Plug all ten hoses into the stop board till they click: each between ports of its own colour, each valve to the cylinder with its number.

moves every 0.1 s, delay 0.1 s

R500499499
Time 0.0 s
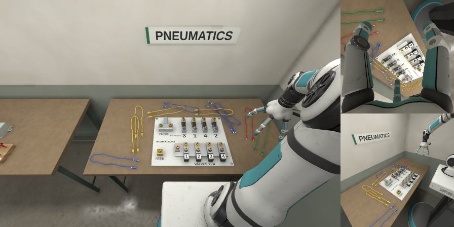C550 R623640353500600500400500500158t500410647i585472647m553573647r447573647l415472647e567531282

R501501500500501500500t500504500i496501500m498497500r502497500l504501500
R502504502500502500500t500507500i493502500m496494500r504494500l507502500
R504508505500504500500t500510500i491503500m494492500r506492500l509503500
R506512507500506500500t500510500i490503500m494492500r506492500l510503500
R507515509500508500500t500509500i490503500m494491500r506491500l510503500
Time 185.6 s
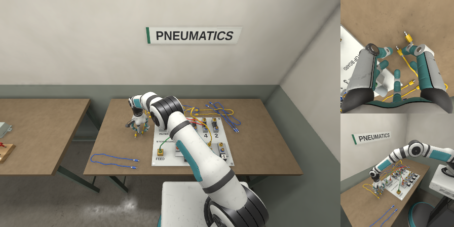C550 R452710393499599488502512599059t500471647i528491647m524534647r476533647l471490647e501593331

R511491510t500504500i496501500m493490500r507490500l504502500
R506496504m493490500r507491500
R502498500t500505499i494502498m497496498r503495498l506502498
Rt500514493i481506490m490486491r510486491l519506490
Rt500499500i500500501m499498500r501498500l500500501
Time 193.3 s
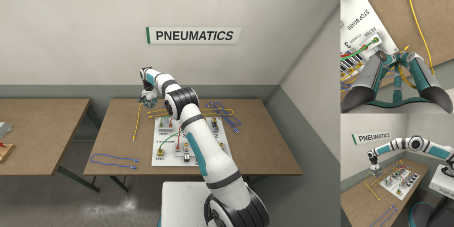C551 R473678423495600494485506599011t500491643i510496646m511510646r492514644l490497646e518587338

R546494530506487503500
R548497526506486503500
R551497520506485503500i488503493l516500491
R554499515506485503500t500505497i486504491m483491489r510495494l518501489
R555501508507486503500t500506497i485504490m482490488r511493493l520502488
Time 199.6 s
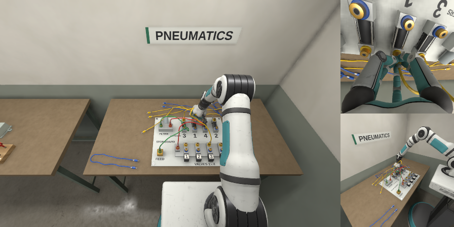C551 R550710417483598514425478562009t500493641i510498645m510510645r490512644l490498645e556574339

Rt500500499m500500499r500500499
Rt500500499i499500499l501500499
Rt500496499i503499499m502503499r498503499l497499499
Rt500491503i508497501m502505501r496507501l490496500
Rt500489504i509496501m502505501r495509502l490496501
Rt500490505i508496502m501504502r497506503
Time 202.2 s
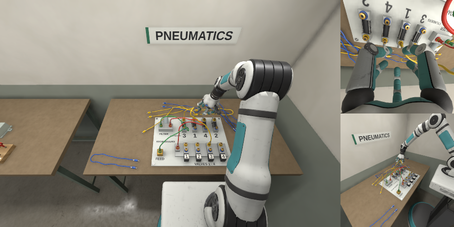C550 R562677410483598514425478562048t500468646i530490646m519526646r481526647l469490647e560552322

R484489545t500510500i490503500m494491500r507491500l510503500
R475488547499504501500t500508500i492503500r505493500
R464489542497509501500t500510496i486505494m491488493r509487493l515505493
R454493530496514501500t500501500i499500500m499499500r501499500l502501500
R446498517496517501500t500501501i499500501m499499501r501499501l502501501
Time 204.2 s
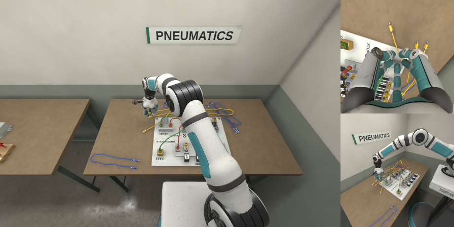C550 R467689407490599495561510579026t500478647i520493647m512517647r488517647l480494647e515576332

R490542475496514499500
R494533484498509500500
R498521490499506500500l499500500
R500509495
hold
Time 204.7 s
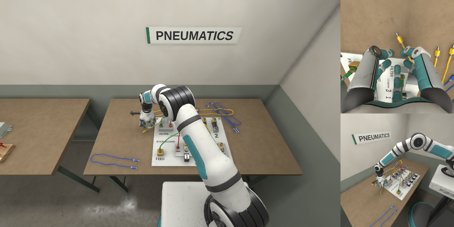C550 R462706397491599492576512564033t500476647i523493647m515520647r486520647l477493647e509582331

hold
R501499499
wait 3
R497505499500501500500
R492513499500503500500
R488520499500505500500
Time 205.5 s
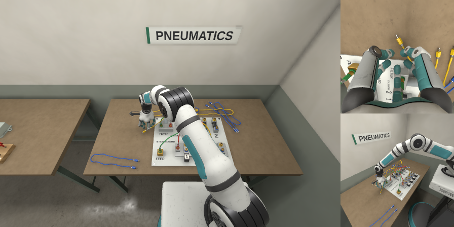C550 R461709397491599492576512563033t500476647i523493647m515520647r486520647l477493647e509583332

R486523500501506500500
R488526500501505500500
R491525500
R496520499
R499513499
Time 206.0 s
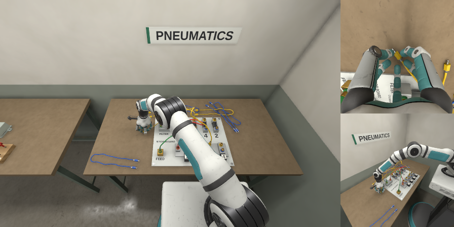C550 R454723397491599493581512558033t500476647i523493647m515520647r486520647l477493647e504598334

R501508499
R501505499
R501503499500501500500
R501503499
hold
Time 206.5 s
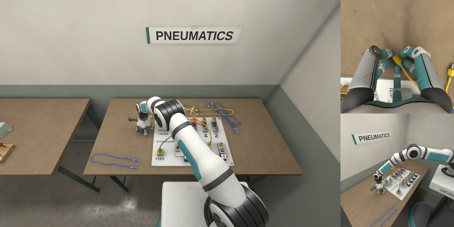C550 R454726398490599493581512557032t500475647i523493647m514519646r486519646l477493647e503600334

Rt500504500i496501500m498498501r502498501l504501500
Rt500505500i494501500m498497501r503497501l505501500
Rt500505500m497497501
Rt500506500i494502500m497496500r503496500l505502500
Rt500506500i494502500m497496500r500501500l505502500
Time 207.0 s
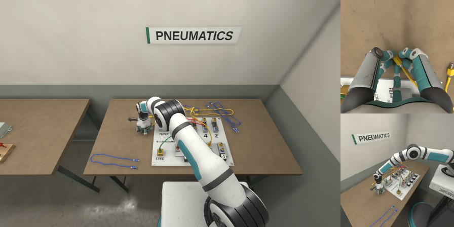C550 R454726398491599494581511557025t500479647i518494647m512516647r488516647l481494647e503600334

Rt500506500i494502500m500499500r500501500l505502500
Rt500501499i494502500l506502500
Ri494502499m501500499l506502499
Ri493502499l501500499
Rt500507498i494502497m497495498r503496498l505501497
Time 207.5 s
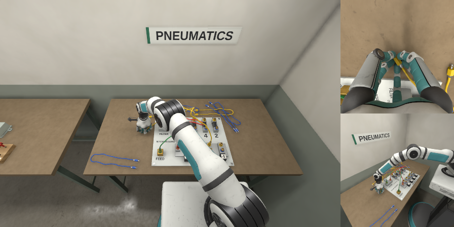C550 R454726398490599494581512557024t500481647i512496648m511516647r488517647l486496648e503600334

Rt500510496i490503493m494491496r506492496l510503494
Rt500513494i486505490m492488493r508489493l514504492
R503502497t500512494i487504491
R503498498i488502493m492492494r508491494l513502493
R503495498i488501493m492493495r509492494l513500493
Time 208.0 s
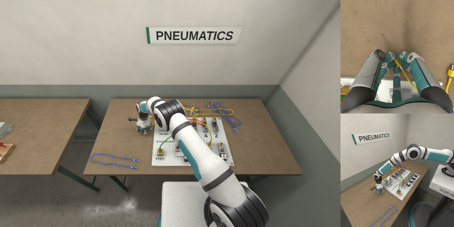C550 R454726398490599493581512557018t500485646i511498646m511513645r488514646l487498646e504600334

R502493499
R501490499t500508496i488500494m491493495
R501491498
R501493499
Ri487500493m490494494r510493494l513500493
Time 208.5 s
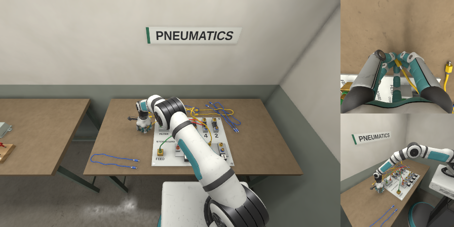C550 R454722397490599493581512557017t500485646i511498646m511512646r488514646l487497646e504597334

hold
hold
R501497499t500511494i483501490m488492492r513490492l518500490
R501495499t500519488i473504481m481482483r519481483l528504481
R501494499t500526481i465507470m476475473r524474473l537506470
R501494499t500526481i465507469m476475472l536506469
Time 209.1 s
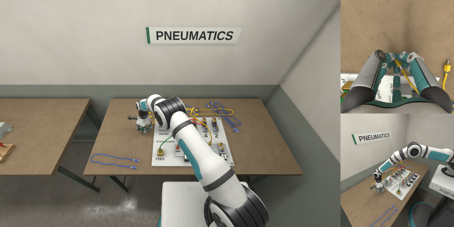C550 R454721397490599493581512557016t500486646i511498646m510512645r489513645l488497646e504596333

R501492499i465507470m476476473r524475473
R501489499
R501485499r525476474
R501483498i465506471l536506470
R501485498
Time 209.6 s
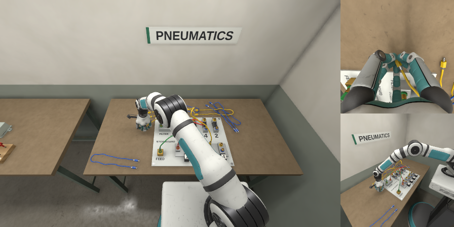C550 R454717397490599493581512557013t500487646i510498646m509511645r489512645l488497645e505592333

R500488499
R501493499
Ri465505471m475477474r525477474l536505470
hold
hold
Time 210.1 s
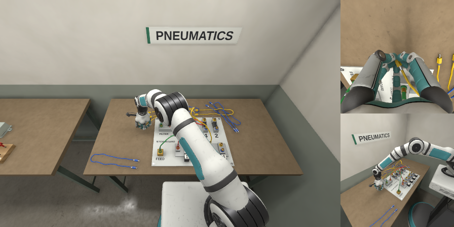C550 R454712397490599493581512557013t500487646i510498646m509511645r489512645l488497645e505589332

hold
Rm475478473r526478473
Rt500522484i470502478m476481478r524481478l532503475
Rt500517489i477499485m480488485r521488485l525500483
Rt500512493i484496492m483493491r517494491l519498489
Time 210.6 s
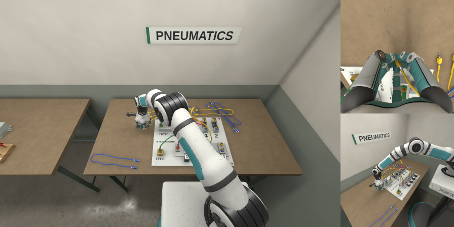C550 R454712397490599493581512557013t500487646i510498646m509511645r489512645l488497645e505589332

Rt500509495i488497494m487496494r514497494l515497493
Rt500507497i491498496m490498496r511498496l512496495
Rt500506497i493499497m492499497r508499497l509497496
Rt500505498i494499498m493499498r507499498l507498497
Rt500504498i495500498m494499498r506499498l505500498
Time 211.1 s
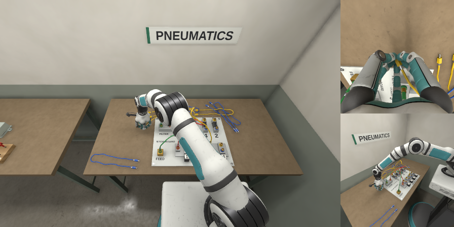C550 R454712397490599493581512557016t500486646i510496646m510513646r489514646l489495646e505589332

Rt500510494i485502491m488491492r512491492l514503491
Rt500518488i473506480m481480481r519481482l526508481
Rt500525481i465509468m475473470r524473471l534511469
Rt500523483r524474472
Rt500521484m476475472r524476473
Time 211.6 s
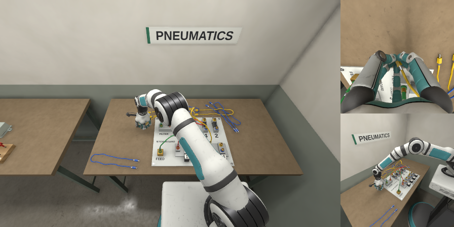C550 R454712397490599493581512557011t500490644i509497646m510511645r489512644l490496645e505589332

Rt500520485i468508472m476476473r524476474
hold
Rm475476472r525477474
R502496499t500525479i460511459m472470462r528471464l540512459
R504488501t500529473i457512449m470467453r530467455l543513449
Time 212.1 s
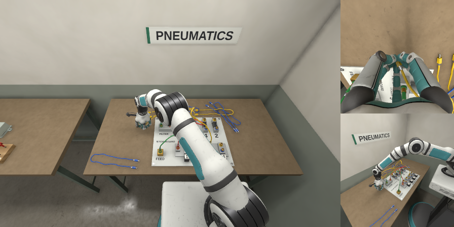C550 R454712397490599493581512557010t500491643i509498645m510511644r489512644l490496645e505589332

R508478504i456512448m470467452r531467454
R512466507t500529474l543514448
R515455509500498501500t500528475i457511451m470467452
R517451510500495501500t500527476m469467452l543513449
R518450510501490502500
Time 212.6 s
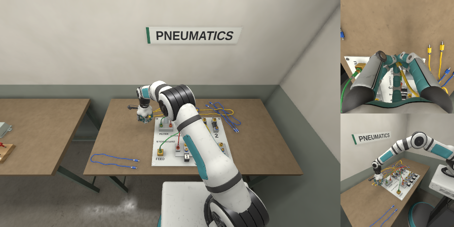C550 R460695401489599493580513559009t500493642i509498645m509510644r490511644l490497645e509580331

R518451509502484504500
R521452506502480506500
R526454501503476507500t500527477r532468454
R531457495504474507500
R535464487504472507500m468468451
